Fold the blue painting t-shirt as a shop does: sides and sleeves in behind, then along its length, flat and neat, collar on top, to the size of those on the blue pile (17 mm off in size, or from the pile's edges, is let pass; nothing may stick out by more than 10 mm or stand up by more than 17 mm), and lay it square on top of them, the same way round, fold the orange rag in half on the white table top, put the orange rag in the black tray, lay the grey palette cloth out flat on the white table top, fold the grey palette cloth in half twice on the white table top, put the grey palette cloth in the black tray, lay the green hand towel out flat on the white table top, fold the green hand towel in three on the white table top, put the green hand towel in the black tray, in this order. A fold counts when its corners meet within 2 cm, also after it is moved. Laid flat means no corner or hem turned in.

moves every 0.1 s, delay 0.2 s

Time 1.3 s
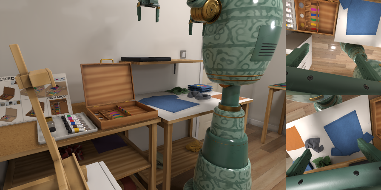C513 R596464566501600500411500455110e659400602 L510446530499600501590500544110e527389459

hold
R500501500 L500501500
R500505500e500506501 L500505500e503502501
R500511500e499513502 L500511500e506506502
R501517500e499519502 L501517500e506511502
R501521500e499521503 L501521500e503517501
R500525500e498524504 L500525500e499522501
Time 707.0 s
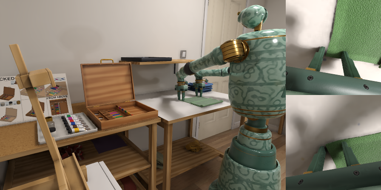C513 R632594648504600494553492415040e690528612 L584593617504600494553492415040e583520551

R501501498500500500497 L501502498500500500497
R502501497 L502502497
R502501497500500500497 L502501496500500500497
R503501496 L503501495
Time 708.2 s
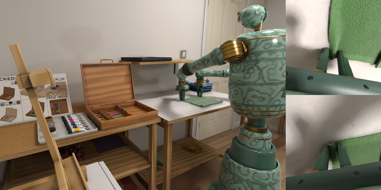C513 R634594646504600494553493415021e694531612 L586593614504600494553493415021e579520548

R501501499500500499497 L500502499500500500497
R501501499
R500502500500500500497 L500502500500500500497
hold
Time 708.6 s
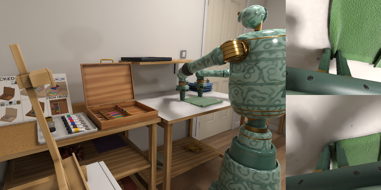C513 R635594645504600493553492415014e694531612 L586593614504600493553492415014e579521548

R500502501500500500497 L499502501500500500497
hold
R500502501500500500497 L499502501501500500497
hold
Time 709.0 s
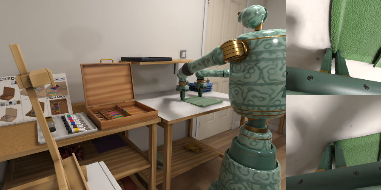C513 R635594645504600493553492416009e694531612 L587593613504600493553492415009e579521548

hold
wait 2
R500501501501500500507
hold
R500501501501501500504 L500501500500500500497
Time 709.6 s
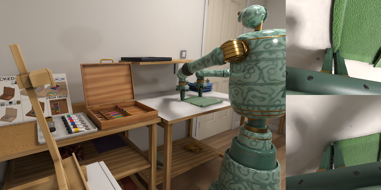C513 R635594645504600493553492416006e694531612 L587593614504600494553492415006e579521547

R501497499502501501500 L500497498502500501500
R502492497504500503500 L502493496504500503500
R503488495505500503500 L503489494505500503500
R504486493504500503500 L504487493505500503500
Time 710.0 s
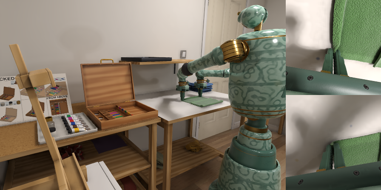C513 R635593645504600495552493415006e696532612 L587593613504600494553493415005e578521547

R504487493504500502500 L503487493504500503504
R504489493504500502500 L504489493503500502500
R504489493504500502500 L504488493504500502500
R504488493503500503500 L504488493504500502500
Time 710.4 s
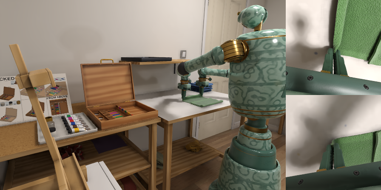C513 R636588643499600501553502415005e703534614 L588588611499600501553502415005e570519542

R505488493503500503500 L504488493504500502500
R505488493504500502500 L505488493504500502500
R505487491504500502500 L505487491504500503500
R506486489504500503500 L506487489504500503500
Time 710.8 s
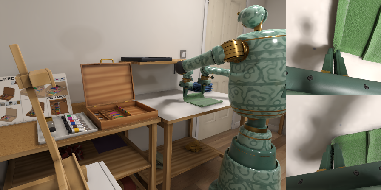C513 R638583640495600507552508415005e710534615 L590583608496600507553508415005e565517538

R506486488505499503500 L506486489504500503500
R506486489505500503500 L507486489504500503500
R506486489504500502500 L507486489505500503500
R507487488504500502500 L506486488505500503500
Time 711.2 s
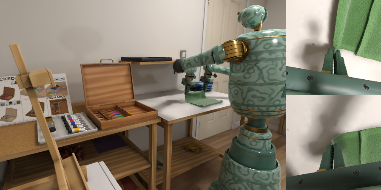C513 R640578635491599514552516416005e716534616 L592577604492599514552516416005e561514534

R507490488504500502500 L507489487504500502500
R507493488503500502500 L507493487503500502500
R507495488503500502500 L508495488503500502500
R507495487503500502500 L507495488503500502500e496494497
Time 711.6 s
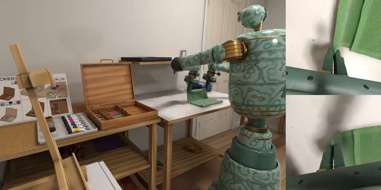C513 R643572631488597520551524417005e721534617 L595572599487597520552524418005e558511531

R508495487503500502500 L507495487503500502500
R507495487504500502500 L507496487503500502500
R507500487504500502500 L508501487503500502500
R508506487504500502500 L508506487504500502500
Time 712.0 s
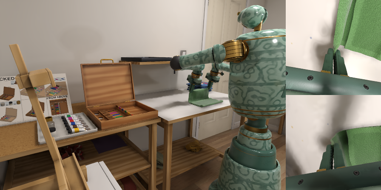C513 R646570625485596524550529419005e725534617 L598570594485596525551529419005e556509529

R508509486504500502500 L508508486504500503500
R508509486504500503500e511512490 L508508486504500503500
R508508487504500503500 L508508486504500502500
R508508487504500502500 L508509487504500502500
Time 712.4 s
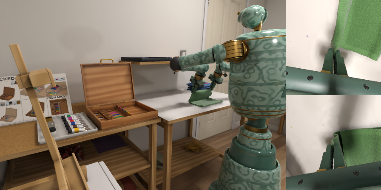C513 R650572620482594530549535421005e729536615 L601572588481594530550535421005e555511527

R507509488504500502500 L507509488503500502500
R506510489503500502500 L507509489503500502500
R506510490503500501500 L507510489503500502500
R506509490503499501500 L506509490503500502500
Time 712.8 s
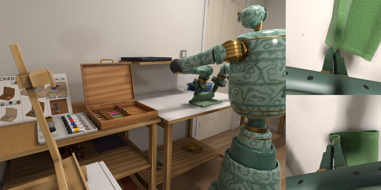C513 R653576614478591535548542423005e734541611 L604575583478591535548541423005e556515526

R506509489502499502500 L506509490502500502500
R506509490502500502500 L506509490502500502500
R505509490503500501500 L505509490503500501500
R505508491503500501500 L504508491503500501500
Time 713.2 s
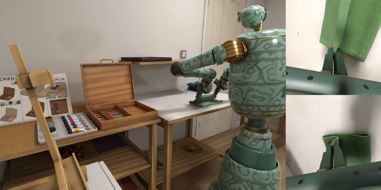C513 R655580610476589539547546425005e738543608 L607580579476589539547546425005e557519526

R505508491502500501500 L504507491502500501500
R505507492502500501500 L505507492502501501500
R503504495501500501500 L503504495
L501501498500500501500
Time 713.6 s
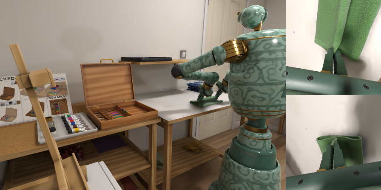C513 R658584606474587542546549426005e740545605 L609583575474587542547549426005e558523524

hold
L500500500
hold
hold
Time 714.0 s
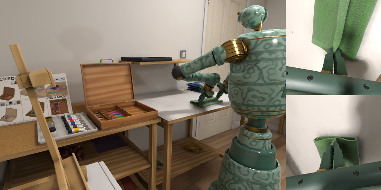C513 R658585605474587542546550427005e741546604 L610584573474587542546550426005e558524524

hold
R497496506 L497496505
R494492511499500499500 L494492511499500499500
R492491513498500499500 L492491513498500498500
R492491513498500499500 L492491513498500499500
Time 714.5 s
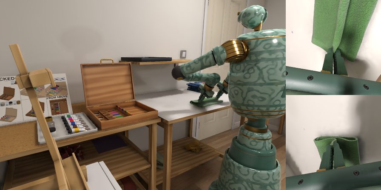C513 R658584606474587542546550427005e741546604 L610584574473587542546550426005e558524524

R493490513498500499500 L493490512498500499500
R493490512498500499500 L493490513498500499500
R492492513498500499500 L492492513498500499500
R491493514497500498500 L492494514497500498500
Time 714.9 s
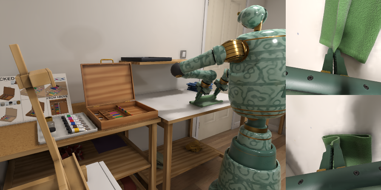C513 R654580611475588540547547425005e737543608 L606580580475589540547547425005e557519525

R492494515497500498500 L492494515497500498500
R492494515497500498500 L491494515497500498500
R492494514497500498500 L491494515497500498500
R491494514497500498500 L491495514497500498500
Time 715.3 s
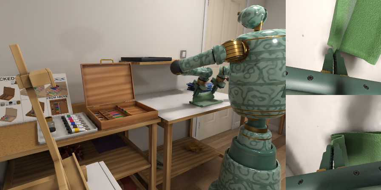C513 R651578618478591536548542423005e733541611 L603577586478591536548542423005e556516526

R493497513497500499500 L493497512498500498500
R494500511497500499500 L494500510498500498500
R495501509498500499500 L495501510498500499500
R495502508 L495502509498500499500
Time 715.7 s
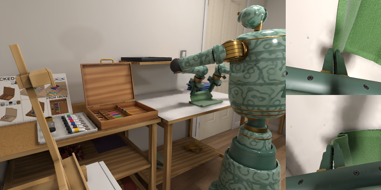C513 R647576624480593531549537421005e729538613 L599576592481593532549537421005e556513528

R497501505499500500500 L497501505
R499500502 L499500501
hold
hold
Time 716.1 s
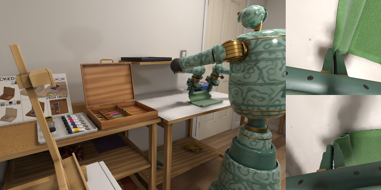C513 R645577627481594529550535420005e727538614 L597576596482594529550534420005e557513529

hold
hold
R502500496501500500500 L502500496
R504501493502500500500 L504501493501500501500
R506502491502500501500 L505502491502500502500
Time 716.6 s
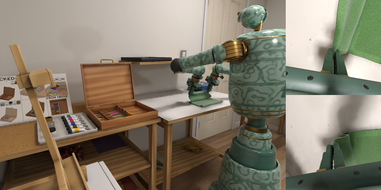C513 R645577627481594529550535420005e727538614 L597576596482594529550535420005e557513529

R506503491502500501500 L506502491502500501500
R505502491502500501500 L506502491502500501500
R505502491502500501500 L505503491502500501500
R505504491502500501500 L505504491502500502500
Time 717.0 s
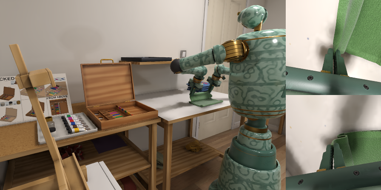C513 R647577624480593532549538421005e729539613 L599577592480593532549537421005e556514528

R505506491502500501500 L505506490502500502500
R506508491502500502500 L506507491503500502500
R506507491503500502500 L505507491503500501500
R505507490503500502500 L506507490503500501500
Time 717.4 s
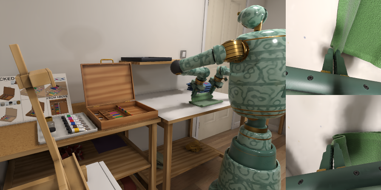C513 R649579620479591535549541423005e732541611 L601579589478591535548541422005e556516527

R505507490503500501500 L505507490503500502500
R505506491503500501500 L505506491
R505505493 L505505493502500501500
R504505493502500502500 L505505493502500501500
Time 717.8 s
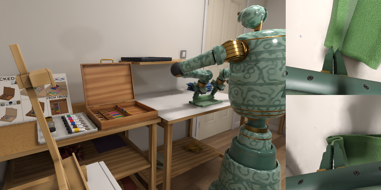C513 R651583616476589538547545424005e735543609 L603582585476589539547545424005e557520525

R504506492502500502500 L504506493502500501500
R504506492502500501500 L504505493502500502500
R504505493502500501500 L504505492502500502500
R504504493502500501500 L505504492503500501500
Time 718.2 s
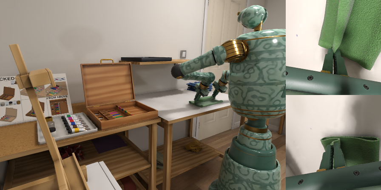C513 R653585613474588541546548426005e738545606 L605585582475588541547548426005e558522524

R504503492502500501500 L504503493503500501500
R504503492503500501500 L504503493502500501500e502503500
R504502494 L504503493502500501500
R503501496501500501500 L502501496501500501500
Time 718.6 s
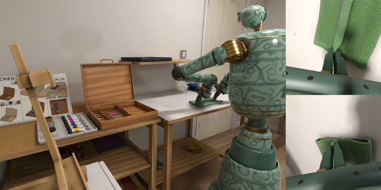C513 R655587610473586543545551427005e740546604 L607587579473586544546551427005e558525523

L501500498
hold
hold
hold
